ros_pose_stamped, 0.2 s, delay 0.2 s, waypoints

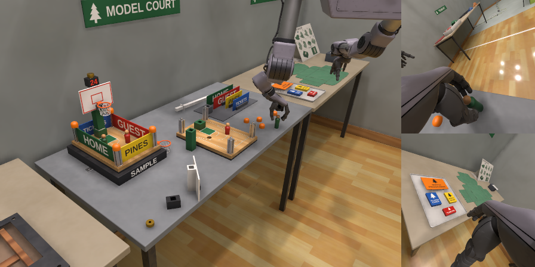R 618 -139 180, 0 0 -100, 100 0 0, 96, tips 15 -12 123, 26 105 124, 5 106 125, -16 106 122, -40 102 103. L 241 197 59, 0 0 -100, -24 97 0, 38, tips 15 -20 125, 23 -73 126, 5 -73 126, -11 -40 66, -27 -37 59. Base. Camera -1214 376 753, 86 13 -49, 15 -99 1
right_pose: {position: {x: 0.6179, y: -0.1386, z: 0.1798}, orientation: {x: 0.707, y: 0.707, z: 0.000, w: 0.000}}
right_gripper: {position: 0.0960}
right_thumb: {thumb_x: 0.0150, thumb_y: -0.0120, thumb_z: 0.1231}
right_index: {index_x: 0.0259, index_y: 0.1054, index_z: 0.1244}
right_middle: {middle_x: 0.0050, middle_y: 0.1063, middle_z: 0.1253}
right_ring: {ring_x: -0.0161, ring_y: 0.1062, ring_z: 0.1217}
right_little: {little_x: -0.0397, little_y: 0.1020, little_z: 0.1032}
left_pose: {position: {x: 0.2405, y: 0.1969, z: 0.0591}, orientation: {x: 0.122, y: -0.993, z: 0.001, w: 0.001}}
left_gripper: {position: 0.0379}
left_thumb: {thumb_x: 0.0148, thumb_y: -0.0203, thumb_z: 0.1247}
left_index: {index_x: 0.0228, index_y: -0.0730, index_z: 0.1257}
left_middle: {middle_x: 0.0050, middle_y: -0.0733, middle_z: 0.1255}
left_ring: {ring_x: -0.0113, ring_y: -0.0399, ring_z: 0.0658}
left_little: {little_x: -0.0270, little_y: -0.0375, little_z: 0.0594}
base: {forward: 0.0000, left: 0.0000, turn_left: 0.000}

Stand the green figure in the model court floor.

right_pose: {position: {x: 0.6182, y: -0.1386, z: 0.1800}, orientation: {x: 0.707, y: 0.707, z: 0.000, w: 0.000}}
left_pose: {position: {x: 0.2408, y: 0.1970, z: 0.0395}, orientation: {x: 0.117, y: -0.993, z: 0.000, w: 0.000}}
left_gripper: {position: 0.0312}
left_thumb: {thumb_x: 0.0148, thumb_y: -0.0237, thumb_z: 0.1247}
left_index: {index_x: 0.0228, index_y: -0.0690, index_z: 0.1247}
left_middle: {middle_x: 0.0050, middle_y: -0.0703, middle_z: 0.1245}
left_ring: {ring_x: -0.0114, ring_y: -0.0399, ring_z: 0.0659}
left_little: {little_x: -0.0272, little_y: -0.0380, little_z: 0.0590}
base: {forward: -0.0005, left: 0.0003, turn_left: 0.000}
